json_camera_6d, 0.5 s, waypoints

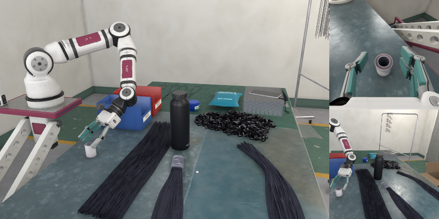R -302 126 1102, -59 74 -33, -69 -25 68, 72. Camera 575, -3 -93 -36
{"arm": {"position": [-0.302, 0.126, 1.102], "rotation": [-0.420, -0.627, -0.656, -0.688, -0.251, 0.680], "gripper": 0.072}}

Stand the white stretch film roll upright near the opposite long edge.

{"arm": {"position": [-0.286, 0.046, 1.089], "rotation": [-0.419, -0.629, -0.655, -0.687, -0.252, 0.681], "gripper": 0.072}}
